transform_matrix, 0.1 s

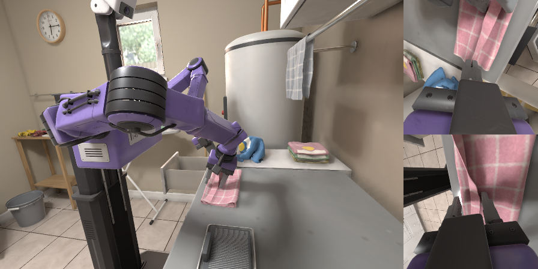R 404 -23 880, -34 24 -91, 94 7 -34, 45. L 401 91 930, 50 -1 -87, -87 2 -50, 2. Base. Camera 508 -629 1222, -22 94 -25, 98 21 -6
right matrix: 0.020 0.940 -0.342 0.404 0.969 0.066 0.238 -0.023 0.247 -0.336 -0.909 0.880; gripper: 0.045
left matrix: -0.018 -0.866 0.499 0.401 -1.000 0.017 -0.007 0.091 -0.002 -0.499 -0.867 0.930; gripper: 0.002
base: 0.000 0.000 0.000

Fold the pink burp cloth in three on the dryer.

right matrix: 0.019 0.940 -0.341 0.403 0.966 0.070 0.247 -0.023 0.256 -0.334 -0.907 0.879
left matrix: -0.018 -0.866 0.500 0.401 -1.000 0.017 -0.007 0.091 -0.002 -0.500 -0.866 0.930; gripper: 0.004
